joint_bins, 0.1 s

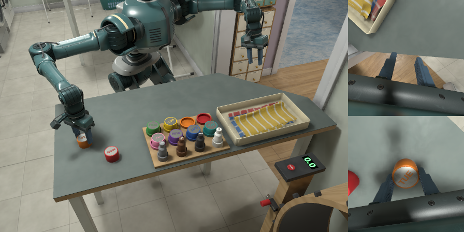R joints 89 114 -94 105 -92 86 -113, 230 -592 34, -1 -1 -100, -97 -23 1, 50. L joints 95 36 -82 91 83 -92 -38, 544 159 144, 24 -1 -97, -97 5 -25, 39. Torso joints 290. Base. Camera 1006 -916 822, -50 55 -67, 75 66 -2

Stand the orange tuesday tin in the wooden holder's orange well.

128 128 132 128 129 132 128 103 128 128 128 128 128 128 128 90 128 128 128 128
